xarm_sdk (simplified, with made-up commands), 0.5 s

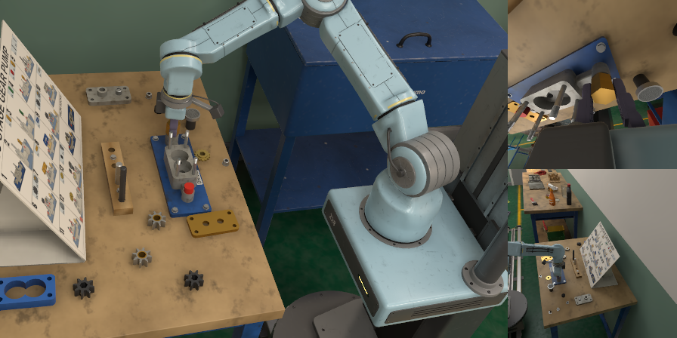R 508 -292 62, -1 0 -100, -25 -97 0, 28. Camera 821 788 1071, -32 -65 -69, -94 28 17
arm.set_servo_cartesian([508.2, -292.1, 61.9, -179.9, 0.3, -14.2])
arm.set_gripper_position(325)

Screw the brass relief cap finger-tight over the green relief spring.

arm.set_servo_cartesian([518.4, -301.8, 61.8, -179.9, 0.3, -73.2])
arm.set_gripper_position(0)
